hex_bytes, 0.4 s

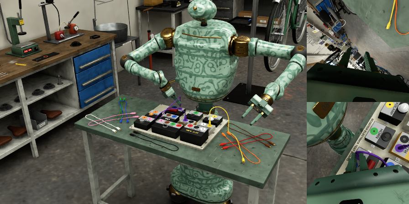R 112 934 1925, 57 82 6, 16 -3 -99, 10. L 415 820 1468, -72 43 -54, 69 54 -49, 40. Base. Camera 1877, -2 43 90, 100 5 0

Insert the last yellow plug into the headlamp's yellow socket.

7FC806805800800800FF384286389375F7EC892A22800800800
